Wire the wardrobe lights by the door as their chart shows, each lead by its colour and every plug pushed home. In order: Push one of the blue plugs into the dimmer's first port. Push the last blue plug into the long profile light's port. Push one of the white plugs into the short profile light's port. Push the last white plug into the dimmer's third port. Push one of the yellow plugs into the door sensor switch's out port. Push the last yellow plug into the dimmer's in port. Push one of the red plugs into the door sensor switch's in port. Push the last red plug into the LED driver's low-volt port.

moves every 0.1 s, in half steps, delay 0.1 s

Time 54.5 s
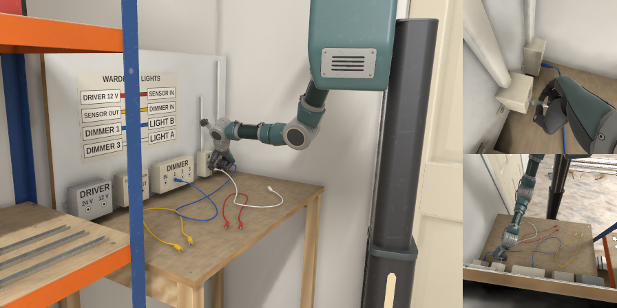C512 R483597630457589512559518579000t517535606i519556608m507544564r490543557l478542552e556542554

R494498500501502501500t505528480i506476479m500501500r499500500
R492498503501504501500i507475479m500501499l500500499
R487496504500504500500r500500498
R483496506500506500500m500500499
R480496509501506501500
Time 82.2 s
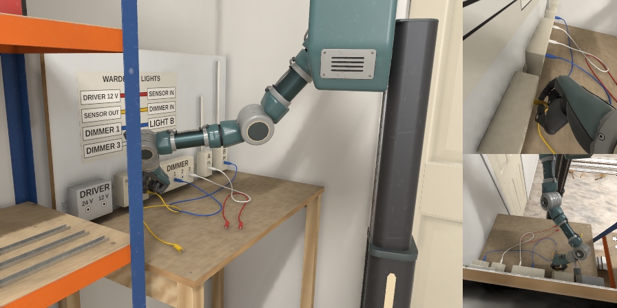C512 R432597551457589514560517578000t515537605i519557608m506544565r490542557l478541552e519535528

Rt503493502i499507500m500501507r500498508l501498507
Rt502493502i498508500m500500505
R508498494499498499500t501495501i499504500r500499503
R513500493497496497500t500499500i500501500l500500501
R517500491499496496500i500499500r500500501
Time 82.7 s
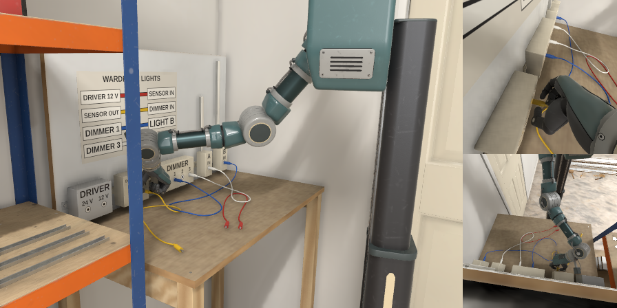C512 R434597551457590512559518579010t518529607i518565608m506543574r490540566l479539559e521536529

R515500490499496496500
R510500493
hold
hold
hold
Rt500505500i501495500
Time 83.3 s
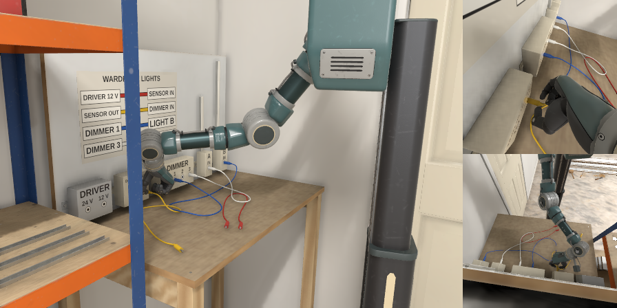C512 R436597550459591511558517580008t518530607i518564608m506543574r490540566l479539559e522537529

hold
Ri501495500
Ri500495500
Rt500497499i500495500
Ri500495500
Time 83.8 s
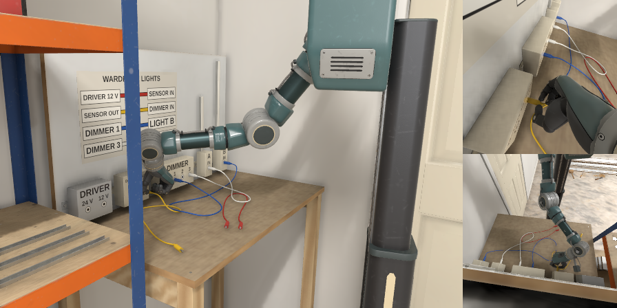C512 R436597550459591511558517580001t518534607i518557608m506543574r490540566l479539559e522537529

Rt500503497i501496497r500500499
Rt501512494i502490493m500500497r500500497l500501498
Rt502518491i503485489l501500497
Rt502513494i503488492m500500497r500500497l501501497
Ri503487492m500500497r500500497l501501497
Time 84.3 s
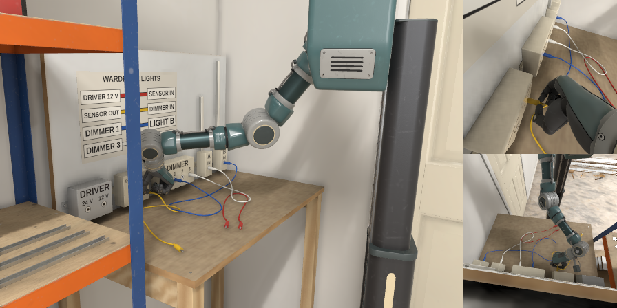C512 R436597550459591511558517580000t518535605i519556608m507543571r490540563l479539557e522537529

Rm500500497r500500497
Rt501514493i503486491m500500497r500500497l500500498
Rm500500497r500500497l500500498
Rt501512494m500500497l500500498
R499498499t502513492i503485490m500500497r500501497l500501498
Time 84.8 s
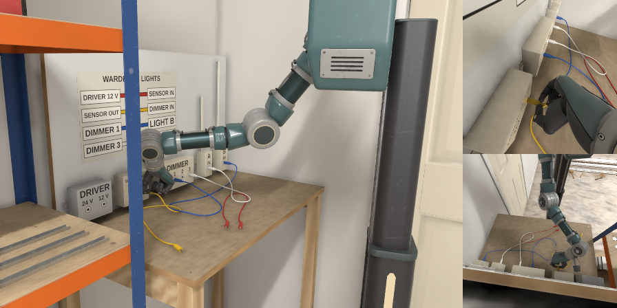C512 R436597549459590511558517580000t518535606i519556608m507544567r490540559l479540553e522537529

R494498500500504500500t502513493m500500497l500501498
R489498503500506500500t502515491i504484489
R485498504500506500500t502517490i504482487m500501498r500501499l500501499
R482498507500506500500t503520488i505479484
R480498509t505522487i506477482r499501499
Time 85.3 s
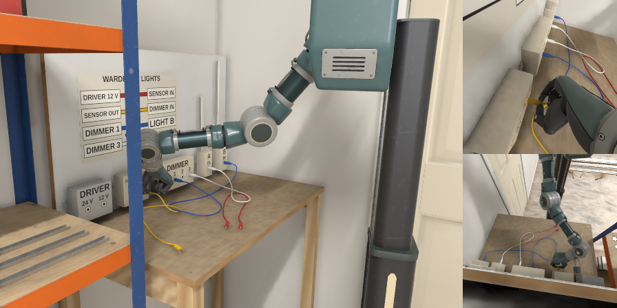C512 R435597550460591512562517577000t515536605i518557608m507545563r490542556l478542551e519535528

R476496510501504501500t505524484i506475480r499501499
R475496512500504503500t506525482i506475479
R476496510500504503500r500501500
R478496509
hold
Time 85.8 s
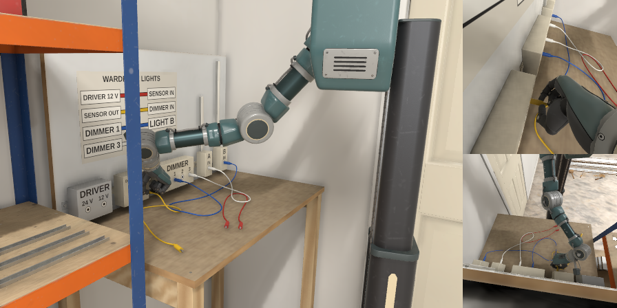C512 R434597550460591513564517575000t511538604i519557608m507545563r490543556l478542551e516533527

hold
R478496512
R475496512
hold
hold
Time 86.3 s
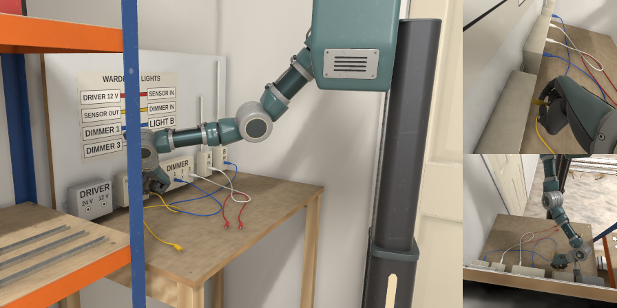C512 R433597550460591513564517575000t510539603i519557608m507545563r490543556l478542551e516532527

R478496512
hold
R479496510
R492496503501494501500
R504496499501490501500
R507496496500490500500
hold
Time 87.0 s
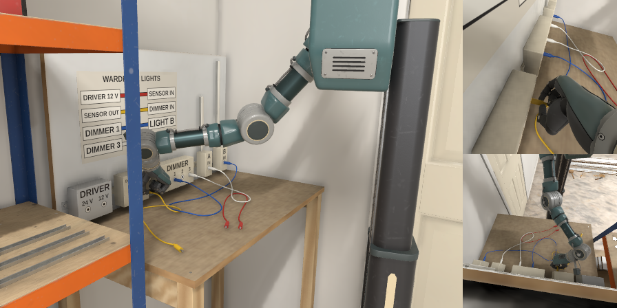C512 R434597550459590512561517577000t512538604i519557608m507545563r490543556l478542551e519535528

R504494496
hold
hold
Rt507520486i505477483m500501499r500501499l500500499
Rt507517489i504480486m500501498r500501498l500501498
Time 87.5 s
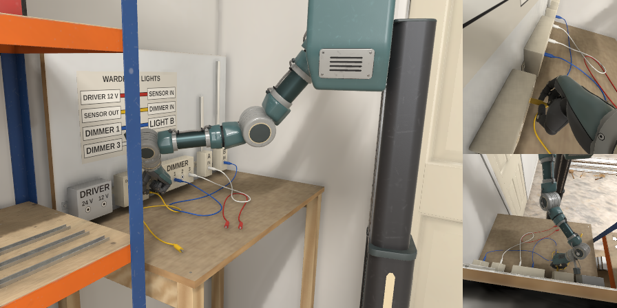C512 R434597550459591511560517578000t513538605i519557608m507545563r490543556l478542551e520536528

Rt506513492i503484490
R501498499t503507496i501491495m500500499r500500499l500501500
R499498499t500501500i500499500m500499501r500499501l500499501
R497498500t499500500i500501500l500499501
Rt500499500i500502500
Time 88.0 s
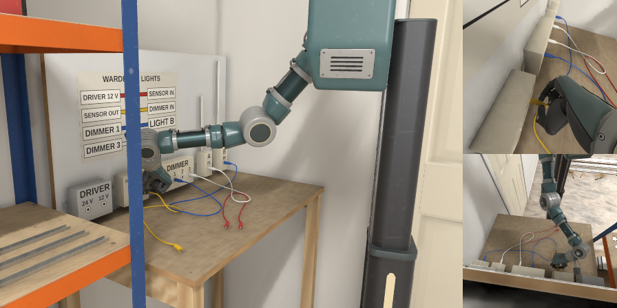C512 R434597550459591511560517578000t512536605i518558609m507545561r490543555l477542550e520535528

Rt501498499i500502499m500500501
R501498499t501497499i500502499l501500501
R507492496t503492501i500507499m500499505r500500503l500500503
R514480491t503493502m500498507r500499504l501499503
R522468486t504496502i499504500m500499509r500498507l501498505
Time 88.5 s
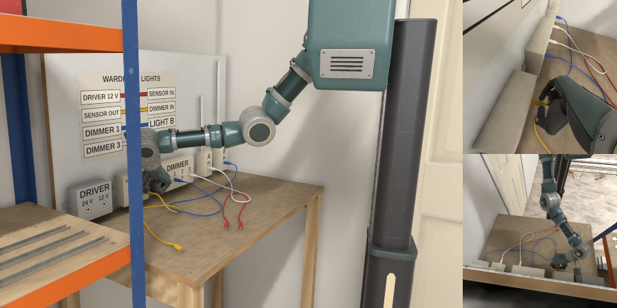C512 R435595550459591511560517578010t514529605i518565608m507543566r490542558l478542553e521536529

R532462478r500499504l501499503
R538464475m500501505r500500504l501498504
R538470475t501500500r500500502
R528480483r500500502l501499503
R513492490r500500502l500500502
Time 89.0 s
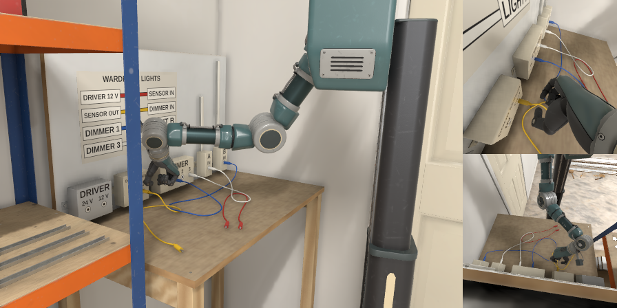C512 R442587545459591511560517578011t517528606i517566608m507544574r490541564l479539557e529541529

Rr500500502
R500500497l500500501
Rr500499501
R506498491501494499500e504498510
R508498483501480499500
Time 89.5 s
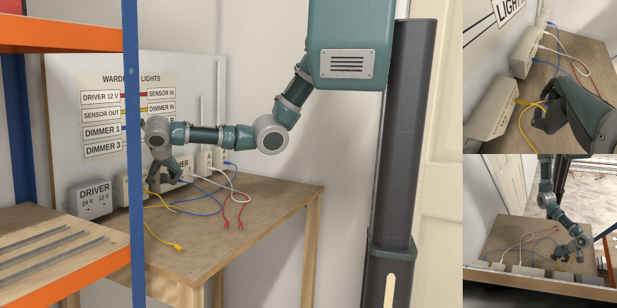C512 R443587544459591511560517578011t517528606i517566608m507544574r490540566l479539559e529541530

R511498474503466500500
R514498466503456500500
R515498459504446501500
R516498454504440501500
R519500452504436501500e550506546
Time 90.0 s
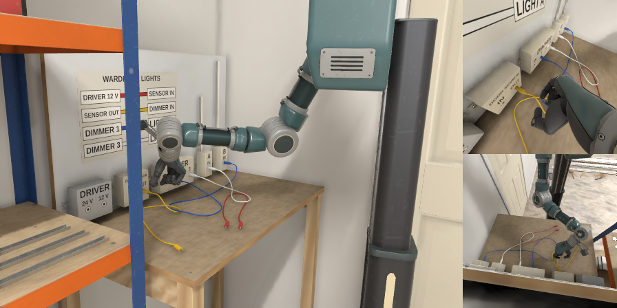C512 R446587535458591496522514597011t517528606i517566608m507544574r490540566l479539559e540545536

R518498450504434501500e545500552
R518498450503434503500e542496552
R518498450503436503500e538492550
R518498450503436503500
R516498452503434503500
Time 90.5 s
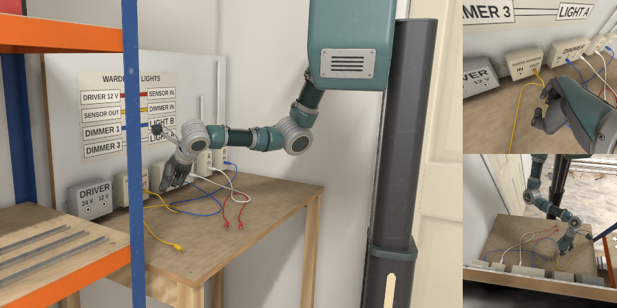C512 R450587523463590478470511595011t517528606i517566608m507544574r490540566l479539559e551544549

R515500450501434504500
R515500450501436504500e514474552
R515500450501436504500
R515500450501434504500
R515500450499434504500
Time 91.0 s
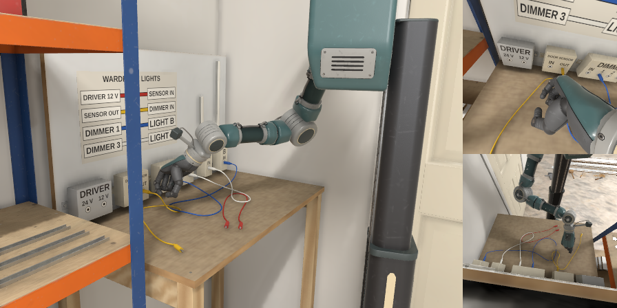C512 R455587510479590462422508562011t517528606i517566608m507544574r490540566l479539559e554538561

R515500450499434504500
R513500449499434504500e468458542
R512502447499434504500e455454537
R513504449497436503500e444452532
R515506447497436503500e435448524
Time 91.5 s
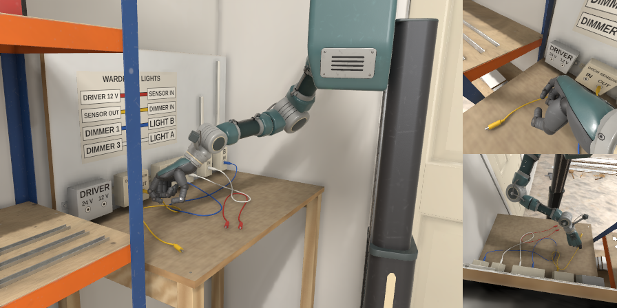C512 R460588495503589455400504501011t517528606i517566608m507544574r490540566l479539559e545528570

R513506449497436503500e425446514
R512508450497438503500
R509512456497444503500
R508516460497452503500
R507522470499466501500
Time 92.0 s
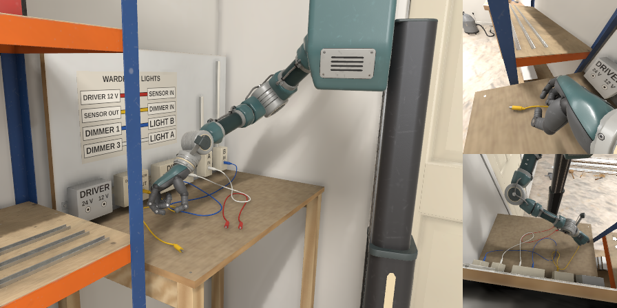C512 R463591484523589460412501452011t517528606i517566608m507544574r490540566l479539559e527517569

R505532480497480500500
R504530490
R503516497500498500500
hold
hold
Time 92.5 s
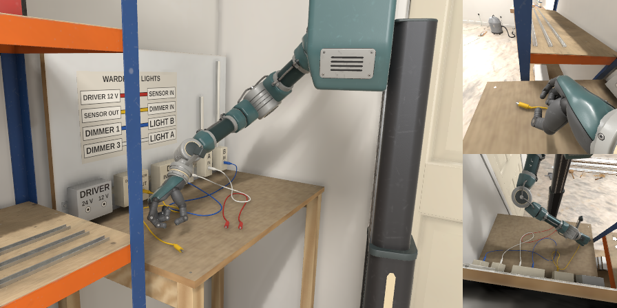C512 R464596482527588461417500444011t517528606i517566608m507544574r490540566l479539559e526520565

hold
R510508484
R518520473
R525530466
R525536466
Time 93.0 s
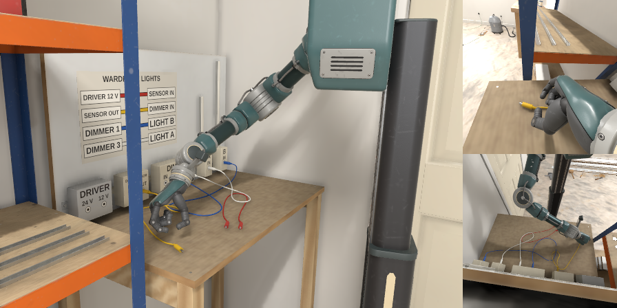C512 R467601477527588461417501444011t517528606i517566608m507544574r490540566l479539559e526522563

R519538471
R511538483501500501500
R504530493
R503522497
hold
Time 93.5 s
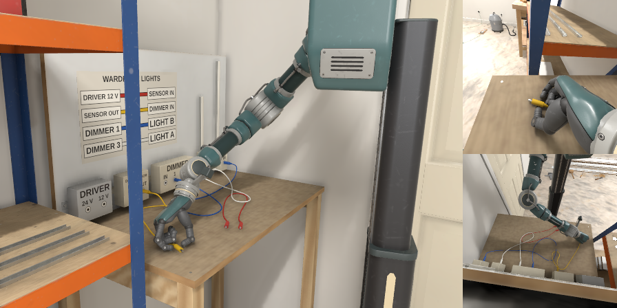C512 R469608474526588461417500444011t518528606i517565607m507544574r490540566l479539559e527527558

R503506497
hold
R503506497500500500500
hold
hold
